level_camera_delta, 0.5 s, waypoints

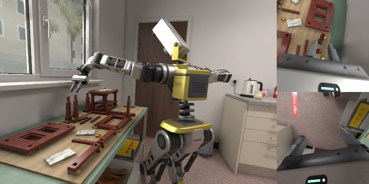R 458 112 1208, 0 100 0, -98 0 -21, 110. L -443 133 914, -16 76 -62, -97 0 24, 34. Base. Camera 357, 1 13 99, 100 -5 0

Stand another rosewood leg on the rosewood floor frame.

R500500500 L499596500 B500500500
